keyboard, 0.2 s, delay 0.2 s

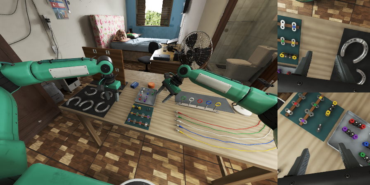R 148 408 459, -52 85 -4, -41 -20 89, 64. L -156 379 411, 0 100 -1, -96 0 28, 50. Camera 518, 0 63 78, 100 0 0

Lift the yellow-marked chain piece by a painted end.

R> a41 f14 s3 k4 e12 j7 L> d12 f18 w3 e1
